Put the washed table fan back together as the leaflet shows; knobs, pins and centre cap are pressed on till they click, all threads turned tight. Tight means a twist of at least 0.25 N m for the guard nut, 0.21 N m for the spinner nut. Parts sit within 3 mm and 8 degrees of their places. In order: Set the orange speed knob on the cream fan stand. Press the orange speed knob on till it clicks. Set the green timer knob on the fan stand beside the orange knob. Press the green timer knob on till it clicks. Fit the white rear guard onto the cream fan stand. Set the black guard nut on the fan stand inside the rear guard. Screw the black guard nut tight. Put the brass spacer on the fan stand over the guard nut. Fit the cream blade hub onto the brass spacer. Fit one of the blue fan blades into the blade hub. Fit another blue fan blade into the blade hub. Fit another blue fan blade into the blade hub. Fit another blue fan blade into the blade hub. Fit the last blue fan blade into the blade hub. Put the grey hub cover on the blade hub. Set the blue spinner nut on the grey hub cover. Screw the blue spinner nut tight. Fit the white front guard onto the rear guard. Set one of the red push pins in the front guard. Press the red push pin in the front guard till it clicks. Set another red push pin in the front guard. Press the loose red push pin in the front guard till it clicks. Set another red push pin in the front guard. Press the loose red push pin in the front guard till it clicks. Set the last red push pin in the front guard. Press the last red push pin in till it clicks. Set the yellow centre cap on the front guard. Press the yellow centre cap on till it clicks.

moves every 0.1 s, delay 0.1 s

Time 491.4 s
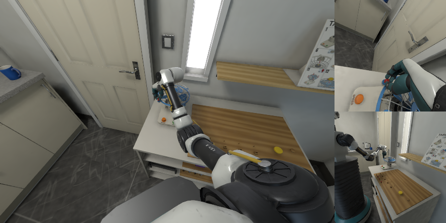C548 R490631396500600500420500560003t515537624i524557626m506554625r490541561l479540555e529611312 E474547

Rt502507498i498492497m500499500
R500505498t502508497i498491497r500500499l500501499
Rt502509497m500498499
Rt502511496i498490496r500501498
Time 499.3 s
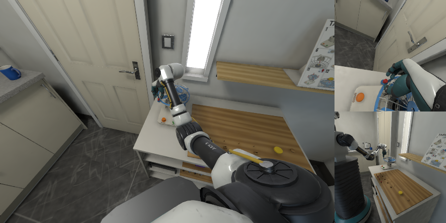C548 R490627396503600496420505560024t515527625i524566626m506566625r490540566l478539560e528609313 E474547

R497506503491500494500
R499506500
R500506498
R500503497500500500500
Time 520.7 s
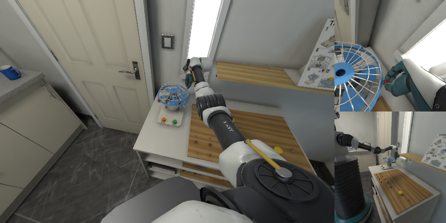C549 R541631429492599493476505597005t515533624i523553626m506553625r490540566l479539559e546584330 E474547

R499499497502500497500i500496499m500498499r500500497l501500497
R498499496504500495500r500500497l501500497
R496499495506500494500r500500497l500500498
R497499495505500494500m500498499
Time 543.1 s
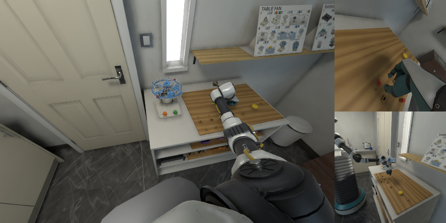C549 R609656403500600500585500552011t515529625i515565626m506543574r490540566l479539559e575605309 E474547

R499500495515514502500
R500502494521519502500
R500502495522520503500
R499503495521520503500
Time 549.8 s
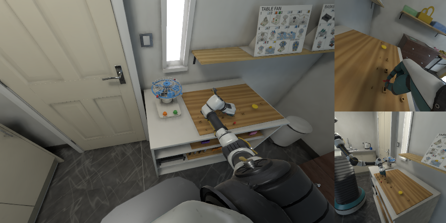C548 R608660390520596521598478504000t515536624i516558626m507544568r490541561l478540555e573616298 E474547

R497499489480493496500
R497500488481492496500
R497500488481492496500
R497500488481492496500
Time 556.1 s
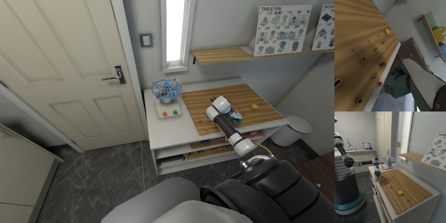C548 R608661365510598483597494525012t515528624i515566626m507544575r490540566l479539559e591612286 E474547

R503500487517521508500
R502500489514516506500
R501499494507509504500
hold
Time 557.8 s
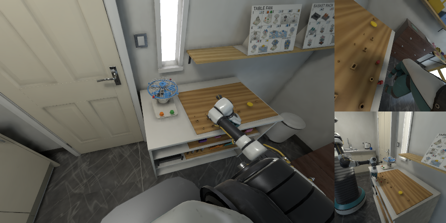C548 R602661366500600500600500508012t515528624i515566626m507544575r490540566l479539559e593612284 E474547

R482499511500496500500 B501500482
R480499511500496500500 B502500481
R478497511500495500500 B502500480
R476498512500495500500 B502500479
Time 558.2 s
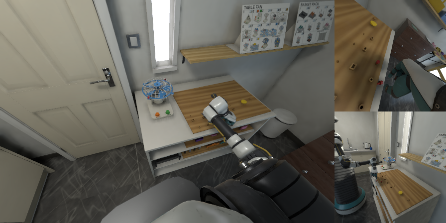C548 R596661370500600500599500513012t515528624i515566626m507544575r490540566l479539559e585617287 E474547

R476499513500495500500 B502500478
R475499512501495500500 B503499477
R474499513501495500500 B503499476
R473499512500495499500 B502500475
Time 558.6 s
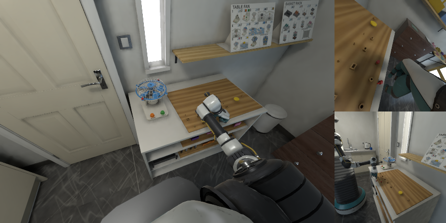C548 R587661375499600500598500519012t515528624i515566626m507544575r490540566l479539559e576620290 E474547

R471498512500495500500 B502500475
R470498511500494500500 B502500475
R471498511501494500500 B503499474
R470499511500494500500 B503499474
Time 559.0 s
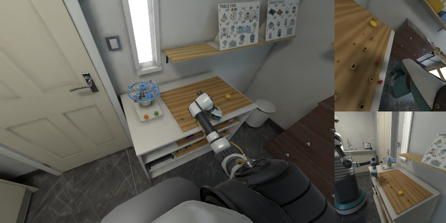C548 R577661380500600500597500526012t515528624i515566626m507544575r490540566l479539559e565623294 E474547

R470498511500494500500 B503499474
R470498510500494500500 B502500474
R470499508500494500500 B502500474
R470498507501495500500 B503500475
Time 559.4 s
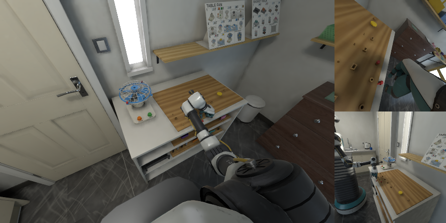C549 R566661384500600500594500533012t515528624i515566626m507544575r490540566l479539559e555623296 E474547

R471498507500495500500 B503500475
R471498508500495500500 B503500475
R472499507500495500500 B502499477
R473498505501495500500 B502499478
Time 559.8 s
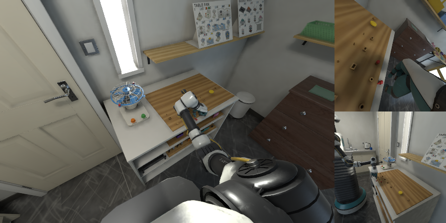C548 R555661387500600500592500540012t515528624i515566626m507544575r490540566l479539559e546623298 E474547

R475498504501495500500 B502499478
R476498503500495500500 B502500479
R476498503500495500500 B502500480
R477498503500496500500 B502500482
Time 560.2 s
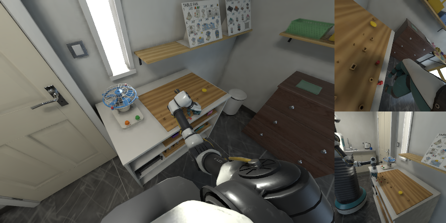C548 R546662389500600500589500545012t515528624i515566626m507544575r490540566l479539559e539623299 E474547

R480498502500496500500 B502500484
R481499502500497500500 B501500485
R483498502501497500500 B501500486
R485498500501497500500 B501499488
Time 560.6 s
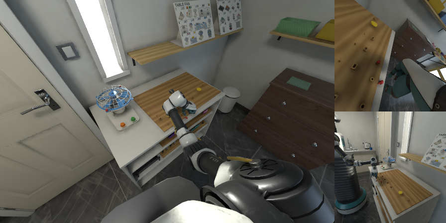C549 R539661390500600500587500549012t515528624i515566626m507544575r490540566l479539559e535622299 E474547

R487498500 B501500490
R489498500500498500500 B501500491
R491498500 B501500492
R493498499500499500500 B501500494
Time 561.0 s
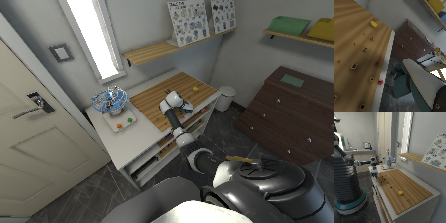C549 R534661390500600500585500552012t515528624i515566626m507544575r490540566l479539559e532622299 E474547

R496498500500499500500
hold
hold
hold
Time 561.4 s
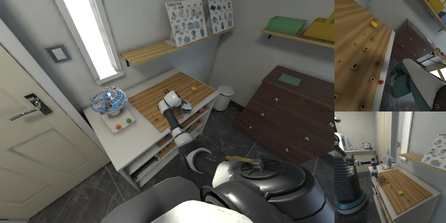C548 R532661391500600500585500553012t515528624i515566626m507544575r490540566l479539559e531621299 E474547

R502499498504496505500i500498499
R504499497509492510500t500503500i500495499m500500498r500500499l500500499
R505500496512489514500i500498500m499500500r500500501l500500501
R505499496513489514500i500499500m500500499r499500500l501500500
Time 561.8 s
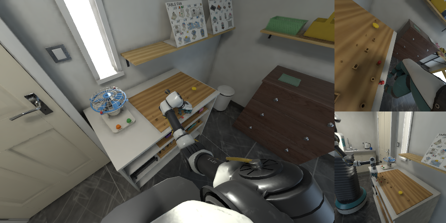C549 R533662391495600504582502557010t515529624i515564625m507544574r490540566l479539559e534624296 E474547

R505500497512489514500i500501500m500500501r500500501l500500501
R505500497512489514500t500503499i500497499m500500499r500500499l500500499
R504501497512489515500t500499500i500502500m500500501r500501500l500501500
R504500497513489515500t500503500i500498500m500500499r500500499l500500499
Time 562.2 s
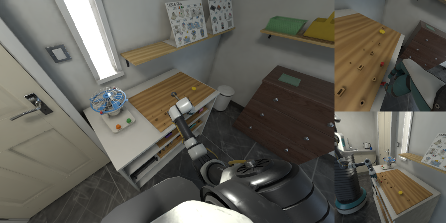C548 R534662391472594519571507570006t515532624i515562625m506544574r490540566l478539559e551630285 E474547

R505500497513489515500t500502500m500500497r500500498l500501498
R505500497513489514500r500500497
R505501497512489514500t500498501i500502501m500500502r500500501l501500501
R504502498512489514500m500500502l500500501
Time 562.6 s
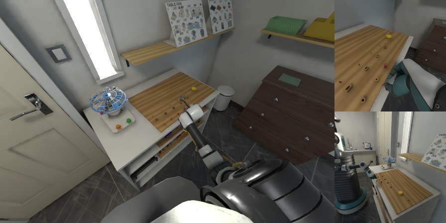C548 R535662390455585527561507579003t515534624i516561625m506544571r490540564l478540558e563630280 E474547

R504502498512488515500m500500502
R504502498512488515500t500499500m500500501l500500501
R504502498512489514500
R504503499512490513500
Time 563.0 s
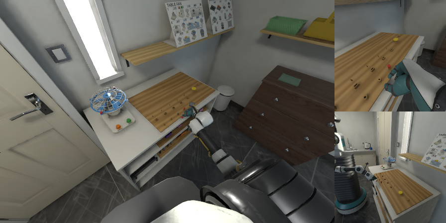C548 R536663390433568530545504589007t515531625i516563626m507543574r490540566l478540559e577626274 E474547

R503506499509493510500
R503509500
R501508499
hold
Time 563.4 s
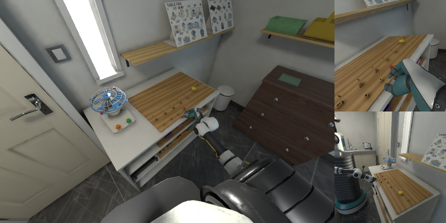C548 R537666390424557531538500593007t515531625i516563626m507543574r490540566l478539560e579625274 E474547

hold
hold
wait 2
R498498500
R498499501
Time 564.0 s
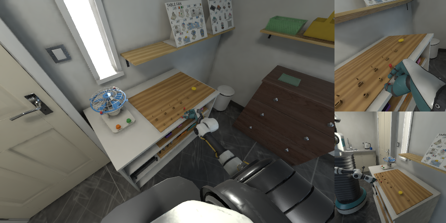C548 R537666390424557531538500593007t515531625i516563626m507543574r490540566l478539560e579625274 E474547

hold
hold
hold
R498502500
R497507500
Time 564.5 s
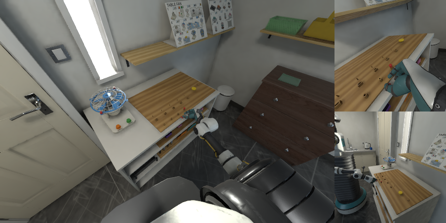C548 R537667390424557531538500593007t515531625i516563626m507543574r490540566l478539560e579625274 E474547

R497511500
R497511501
R498509501
R498508500
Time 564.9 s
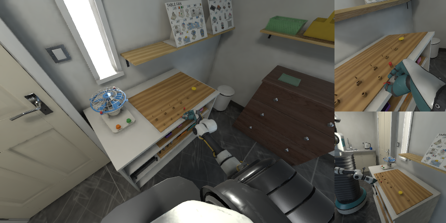C548 R536670391424557531538500593007t515531625i516563626m507543574r490540566l478539560e577626275 E474547

R498507499
R498506499
R499503500
hold
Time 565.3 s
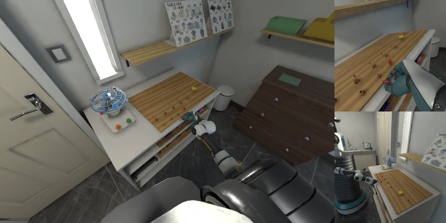C548 R535674391424557531538500593007t515531625i516563626m507543574r490540566l478539560e574627276 E474547

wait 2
R500499499
R500500499
R500501499
R499502499
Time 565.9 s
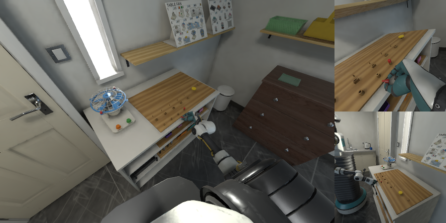C548 R536674391424557531538500593007t515531625i516563626m507543574r490540566l478539560e574627276 E474547

hold
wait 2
R499499499t498500500
R499498499i499499499
hold
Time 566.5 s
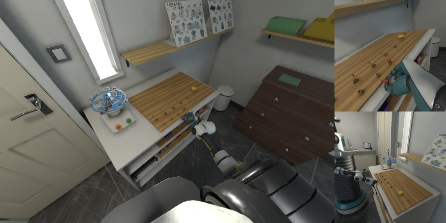C548 R536675391424557531538500593007t516531625i516563626m507543574r490540566l478539560e574627276 E474547

R498498499
Ri500501500
Rt498500500
R499499499
Rt499505500i500497501
Rt500505500
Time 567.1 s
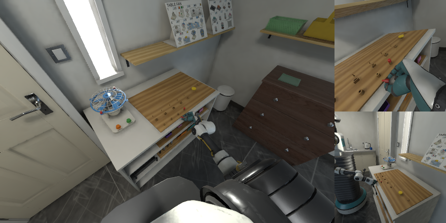C548 R536675391424557531538500593006t515532625i515563626m507544574r490540566l478539560e574627276 E474547

Rt500505500i501496500
Rt499506500i501493500
Rt500504498i501494498m500500499l500500499
Rt500505498i501494498m500500497r500500497l501500498
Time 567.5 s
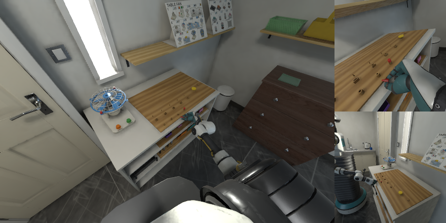C548 R536675391424557531538500593001t516535625i516560627m507544574r490540566l478539559e574627276 E474547

Ri501494497l501500497
Rt499505498m500500497r500500497
Rm500500497r500501498l500500498
hold
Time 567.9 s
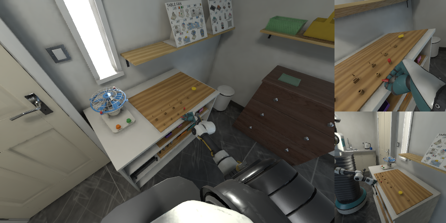C548 R536675391424557531538500593002t516535624i516559626m507544570r490540563l479540556e574627276 E474547

hold
Rt499504499i500497499r500500499
Rt500501500i500499500
Rt500499500i500501500m500500501r500500501
Rt500498500i500502500r500500501
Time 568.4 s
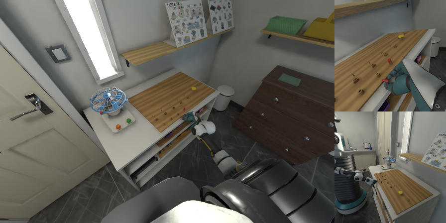C548 R536675391424557531538500593002t516534624i516560626m507544569r490541561l479539556e574627276 E474547

hold
hold
hold
R499498499500498500500t500499500
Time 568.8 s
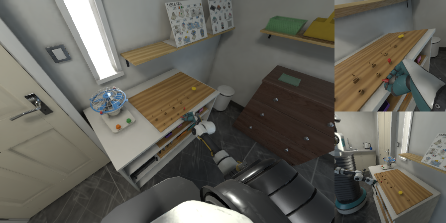C548 R536675391424557531538500593004t516533624i516561626m507544570r490541562l479539556e574627276 E474547

R498498500500497500500
R498498500500495500500
R498498500500496500500l500500501
R499498500500497500500
